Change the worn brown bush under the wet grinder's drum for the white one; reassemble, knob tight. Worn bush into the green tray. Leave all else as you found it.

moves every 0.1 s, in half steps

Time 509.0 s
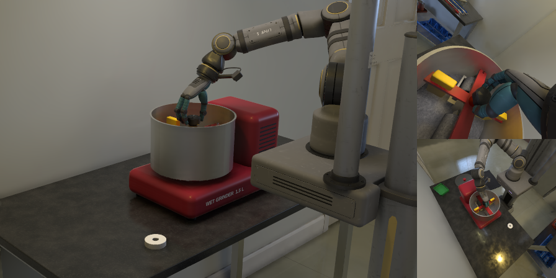C519 R495620646500600500418500442039t513513604i520564605m506565605e590552655

R502498501500454500500t500499500i500495500m500496500
R499498502500408500500t500499500i500495500m500496500
R499500502500374500500t500503500i500498500m500499500
R499500502500362500500t500511499i499496499m499497499
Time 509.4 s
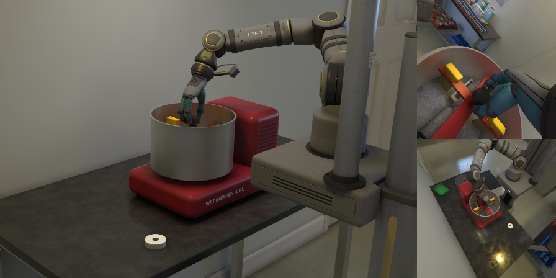C519 R495620646499600500449500414036t513513604i520562606m506562605e582561658

R503500500500362500500t501518497i499492498m499494498
R503500500500362500500t501517497i499490498m499493498
R503500500501360498500t501518496i499489498m500492498
R503500500501360498500
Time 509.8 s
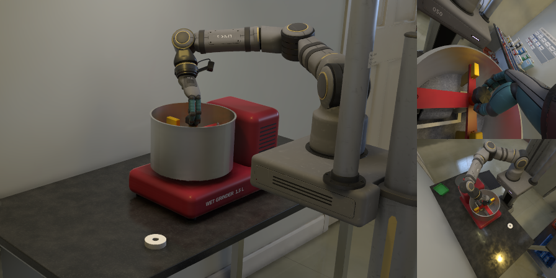C519 R495620646499600500519500402032t513516604i520562605m505561605e562567656

R502500501501360498500t502520495i499487497m500490497e406486449
R502500501500362500500m500491498e424454442
R500500500502360501500e441426437
R500500503502360501500e461414437
